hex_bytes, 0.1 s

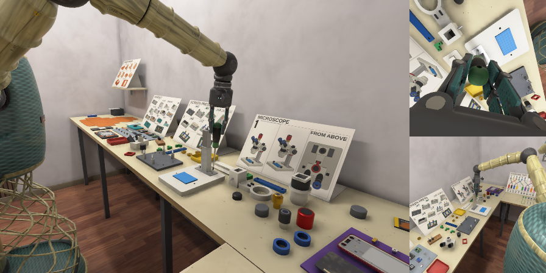R 52 173 807, -7 99 8, -99 -8 14, 31. Base. Camera 393, 0 25 97, 100 -2 0

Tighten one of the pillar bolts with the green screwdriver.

8057FE7FE8017FF55ED66800800800
